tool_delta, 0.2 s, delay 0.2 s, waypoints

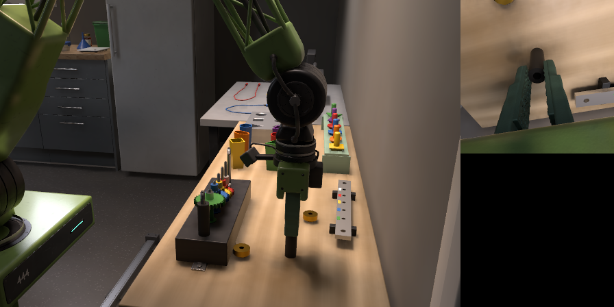R 103 381 667, 0 100 0, 19 0 98, 18. Base. Camera 426, 0 33 94, 100 0 0

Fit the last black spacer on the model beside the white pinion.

R508511481500499500482 B500500500
